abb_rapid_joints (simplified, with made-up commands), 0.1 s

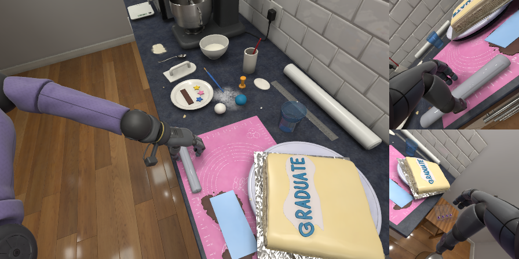R joints 126 12 -83 112 83 -98 99, 414 11 226, 0 0 -100, 100 0 0, 83, tips 17 -11 104, 26 92 107, 7 92 107. L joints 17 110 -27 125 68 -34 46, 431 443 29, -1 -1 -100, -100 0 1, 47, tips 17 -9 106, 26 -71 106, 7 -71 106. Torso joints 293. Camera 411 131 566, 11 59 -80, 94 -32 -11
T_ROB_R: MoveAbsJ [125.6,12.4,-82.7,112.3,83.4,-98.4,98.8], v10, fine, tool0;
T_ROB_R: g_MoveTo 82.6;
T_ROB_R: Set_thumb [16.7,-10.8,104.2];
T_ROB_R: Set_index [26.3,91.7,106.6];
T_ROB_R: Set_middle [7.2,91.7,106.6];
T_ROB_L: MoveAbsJ [16.6,109.7,-27.4,124.8,68.1,-33.9,46.5], v10, fine, tool0;
T_ROB_L: g_MoveTo 46.6;
T_ROB_L: Set_thumb [16.9,-9.3,105.8];
T_ROB_L: Set_index [26.3,-71.5,106.4];
T_ROB_L: Set_middle [7.2,-71.5,106.4];
Set_torso [293.1];

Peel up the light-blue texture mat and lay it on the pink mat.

T_ROB_L: MoveAbsJ [17.7,112.2,-26.3,125.2,72.6,-34.0,44.5], v100, fine, tool0;
T_ROB_L: g_MoveTo 46.7;
T_ROB_L: Set_thumb [17.0,-9.3,105.9];
